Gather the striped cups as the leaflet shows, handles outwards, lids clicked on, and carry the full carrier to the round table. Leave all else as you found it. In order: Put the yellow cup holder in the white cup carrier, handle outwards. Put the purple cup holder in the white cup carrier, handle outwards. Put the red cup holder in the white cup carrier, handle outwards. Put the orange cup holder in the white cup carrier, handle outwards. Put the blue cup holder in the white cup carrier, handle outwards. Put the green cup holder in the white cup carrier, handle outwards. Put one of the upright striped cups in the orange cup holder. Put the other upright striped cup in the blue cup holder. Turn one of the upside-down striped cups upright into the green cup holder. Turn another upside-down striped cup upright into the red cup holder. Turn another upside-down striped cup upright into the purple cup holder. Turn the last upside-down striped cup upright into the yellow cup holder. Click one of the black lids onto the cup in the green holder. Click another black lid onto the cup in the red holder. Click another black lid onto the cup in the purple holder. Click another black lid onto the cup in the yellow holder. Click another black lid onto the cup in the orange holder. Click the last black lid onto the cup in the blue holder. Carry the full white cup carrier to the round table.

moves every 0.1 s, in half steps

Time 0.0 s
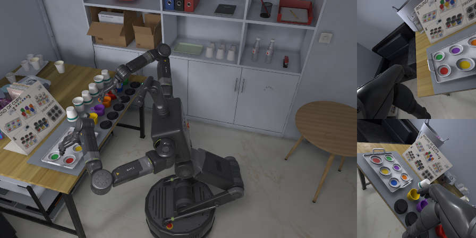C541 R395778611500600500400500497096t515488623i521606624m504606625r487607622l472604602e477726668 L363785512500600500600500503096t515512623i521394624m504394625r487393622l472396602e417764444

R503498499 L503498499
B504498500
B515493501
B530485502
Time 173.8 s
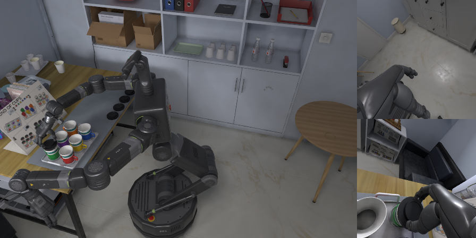C541 R311802543500600500427500432053t515510625i524578625m506578625r490542560l479540554e376754623 L353789415475596507415474545093t515507624i524399626m506399626r490459566l478461559e421737434

R504518502t500509499i499496499m500496499r500500499l500500499
R504518502 L501496503
R501518503t500506500i499497500
R501520503t500505500m500497500
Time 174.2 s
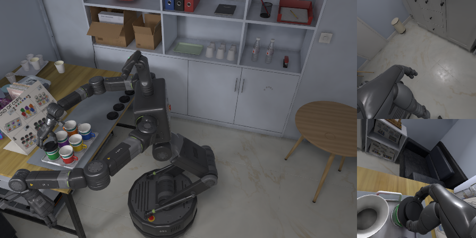C541 R312806543500600500427500432052t515511624i524578625m506578625r490542559l479540554e377756623 L353789415475596507415474545093t515507624i524399626m506399626r490459566l478461559e421737434

R501522503t500504500r500500501l500500501
R503528503i500498500m500498500r500500502l500500502
hold
R502516505i500499500r500499502
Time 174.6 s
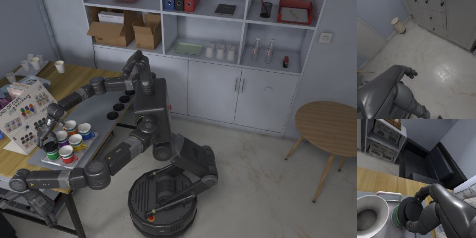C541 R312807542499600499427499432052t515510624i524577625m506578625r490542561l478540555e377757622 L353789415475596507415474545093t515507624i524399626m506399626r490459566l478461559e420737434

R502502505
R503488503m500498500
R503476503
R503474503
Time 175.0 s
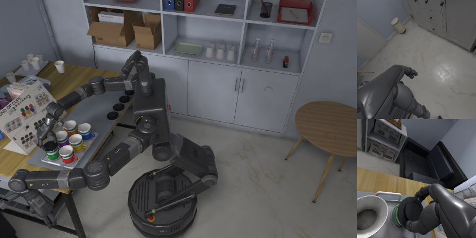C541 R311805543500600500427500432053t515510624i524578626m506578625r490541562l478540556e377756622 L352789415475597507415474545093t515507624i524399626m506399626r490459566l478461559e420737434

hold
R504492502
hold
hold
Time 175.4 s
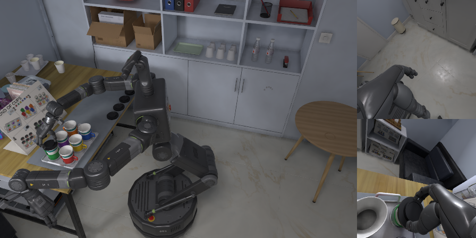C541 R312803543500600500427500432053t515510624i524578626m506578625r490541562l478540556e377755623 L353789415475596507415474545093t515507624i524399626m506399626r490459566l478461559e421736434

hold
R503510503t500503500m500498500
R503520503t500501500i500499500m500499500e499504497
R503518503t500499500i500501500m500501500
R501502503t500498500i500502500m500502500
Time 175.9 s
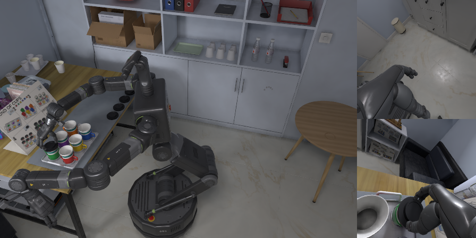C541 R312806543500600500427500432054t515509624i524578626m506579626r490541562l478540556e377756623 L353789415475596507415474545093t515507624i524399626m506399626r490459566l478461559e421737434

R501482503t500498500i500503500m500502500
R506466507500498500500t500497500i500503500m500503500
R522462526500492500500t500494500i500509500m500509500r500500501l500500501
R540468551500484500500t500493500i500511500m500510500r500500502l500499502
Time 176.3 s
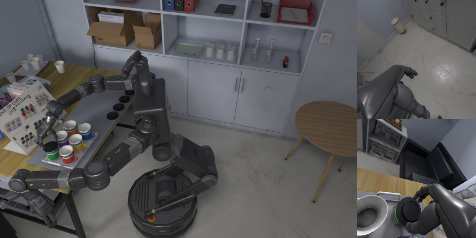C541 R313802544500600500428500430063t515506625i524583626m506584626r490541562l478540556e377754626 L353789415475596507415474545093t515507624i524399626m506399626r490459566l478461559e421737434

R555480577500478500500t500496500l501499503
R565490588500474500500t500499500r500500502
R568500591501472498500r500500502l500500502
R570502592501472498500l500500501e542504597
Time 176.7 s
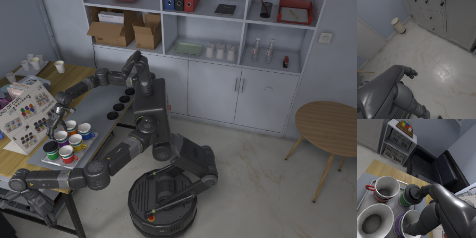C541 R323799558499600500439499421074t515502625i524592626m506591626r490540565l479539559e382755646 L353789415475596507415474545093t515507624i524399626m506399626r490459566l478461559e421737434

R571504590501472498500e548502593
R572504593501470498500
R570504592499470497500
R569504594499472497500
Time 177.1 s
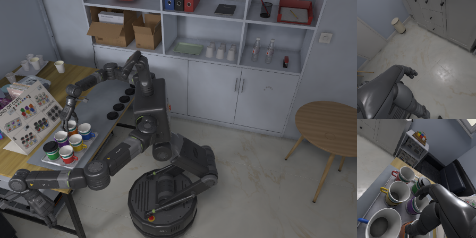C541 R337800576499600500456500410074t515502625i524592626m506591626r490540566l479539559e393756664 L353789415475596507415474545093t515507624i524399626m506399626r490459566l478461559e421737434

R569502594501472498500
R570502592501470498500
R568504591500470500500
R570508592498472499500e577492560
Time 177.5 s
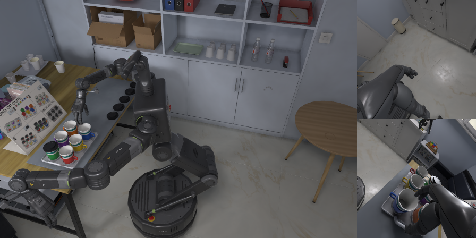C541 R352801597499600500477500403074t515502625i524592626m506591626r490540566l479539559e407757678 L353789415475596507415474545093t515507624i524399626m506399626r490459566l478461559e420737434

R570514592501472498500
R568522591501472498500
R565530588501472498500
R565536588499472497500
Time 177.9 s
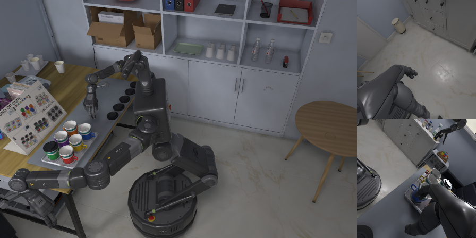C541 R364804613499600500493500400074t515502625i524592626m506591626r490540566l479539559e423755688 L353789415475596507415474545093t515507624i524399626m506399626r490459566l478461559e420737434

R564538585501474498500
R563540582501474498500
R558536574501476498500
R550530566500480500500 L502498501
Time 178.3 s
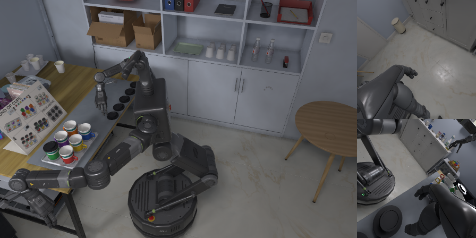C541 R377812629500600500512500401074t515502625i524592626m506591626r490540566l479539559e436753694 L353789415475596507415474545093t515507624i524399626m506399626r490459566l478461559e420737434

R537522548500486500500
R526514532500490500500
R513508516501494498500
R506502507
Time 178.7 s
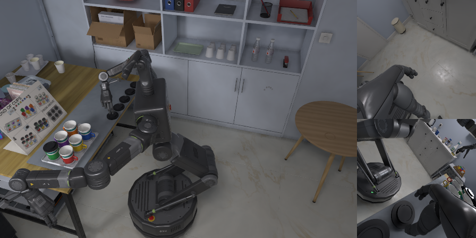C541 R384817639500600500522500402074t515502625i524592626m506591626r490540566l479539559e442751695 L353789415475596507415474545093t515507624i524399626m506399626r490459566l478461559e420737434

hold
hold
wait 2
R501498498
hold
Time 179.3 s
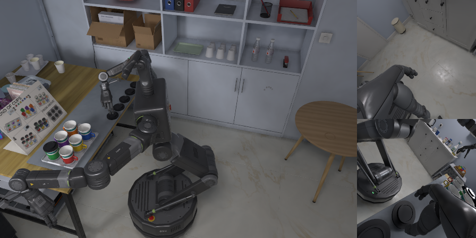C541 R384817639500600500522500402074t515502625i524592626m506591626r490540566l479539559e441751695 L353789415475596507415474545093t515507624i524399626m506399626r490459566l478461559e420737434

hold
hold
R501512503
R501528503
R503544503
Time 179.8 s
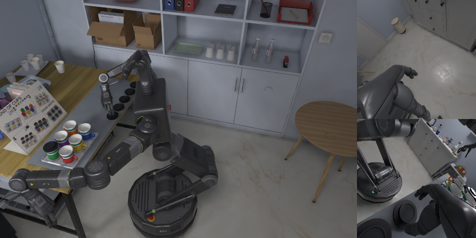C541 R384820639500600500522500402074t515502625i524592626m506591626r490540566l479539559e441752695 L353789415475596507415474545093t515507624i524399626m506399626r490459566l478461559e420737434

R501550503
R501546503
R502532501
R502516501
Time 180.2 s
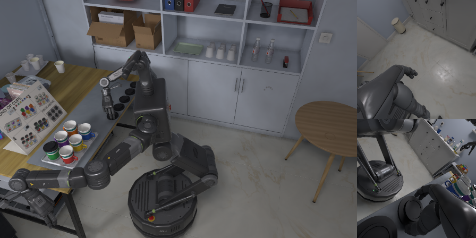C541 R384829639501600500522500402074t515502625i524592626m506591626r490540566l479539559e439754694 L353789415475596507415474545093t515507624i524399626m506399626r490459566l478461559e420737434

hold
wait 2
Rt500505500i500495500m500495500
Rt500510500i500490500m500489500
Rt500511500i500489500m500494500
